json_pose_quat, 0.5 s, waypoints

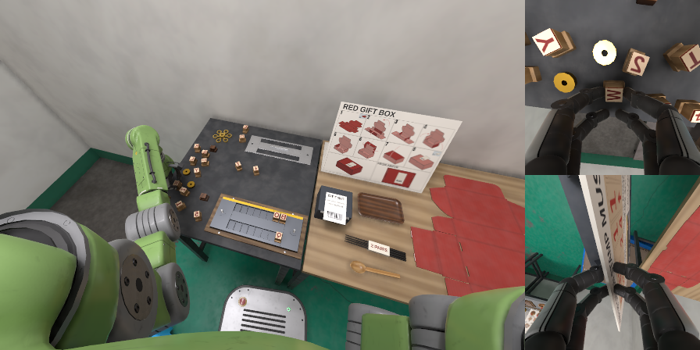R -17 -672 1117, -10 -36 -93, 98 14 -16, 0, tips 19 -7 145, 18 7 146, -18 7 146, -18 -6 146. L 500 447 852, 0 0 -100, -100 1 0, 22, tips 18 20 146, 18 -17 146, -18 -12 146, -18 12 145. Base. Head 8 55. Camera 103 8 1553, 57 8 -82, 14 -99 0
{"right": {"position": [-0.017, -0.672, 1.117], "rotation": [0.079, 0.634, 0.749, -0.173], "gripper": 0.000, "thumb": [0.019, -0.007, 0.145], "index": [0.018, 0.007, 0.146], "middle": [-0.018, 0.007, 0.146], "ring": [-0.018, -0.006, 0.146]}, "left": {"position": [0.500, 0.447, 0.852], "rotation": [0.001, 0.704, -0.711, 0.001], "gripper": 0.022, "thumb": [0.018, 0.020, 0.146], "index": [0.018, -0.017, 0.146], "middle": [-0.018, -0.012, 0.146], "ring": [-0.018, 0.012, 0.145]}, "base": [0.000, 0.000, 0.000], "head": [0.140, 0.959]}

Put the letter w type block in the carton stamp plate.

{"right": {"position": [-0.017, -0.672, 1.119], "rotation": [0.078, 0.634, 0.749, -0.175], "gripper": 0.001, "thumb": [0.019, 0.016, 0.131], "index": [0.017, -0.029, 0.121], "middle": [-0.019, -0.028, 0.122], "ring": [-0.019, 0.031, 0.118]}, "left": {"position": [0.499, 0.447, 0.872], "gripper": 0.004, "thumb": [0.018, 0.005, 0.141], "index": [0.018, 0.002, 0.138], "middle": [-0.018, 0.006, 0.138], "ring": [-0.018, -0.005, 0.138]}}
